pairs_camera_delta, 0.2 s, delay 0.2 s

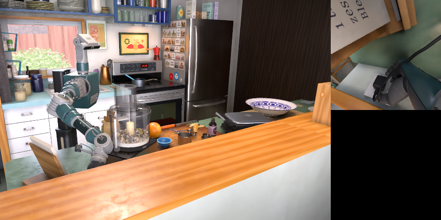R -305 292 924, -16 27 -95, -4 96 27, 36, tips 15 12 125, 15 82 125, 6 43 74, -10 40 66, -21 39 60. Base. Camera 612, 1 -96 -27

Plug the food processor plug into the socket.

position x=-1 y=+1 z=+0 rotation rx=+0.1 ry=+0.0 rz=-0.2 grip=-1 thumb thumb_x=+2 thumb_y=+1 thumb_z=-1 index index_x=+0 index_y=+0 index_z=+0 middle middle_x=+0 middle_y=+0 middle_z=+0 ring ring_x=+0 ring_y=+0 ring_z=+0 little little_x=+0 little_y=+0 little_z=+0 | base forward=+0 left=+0 turn_left=+0.0
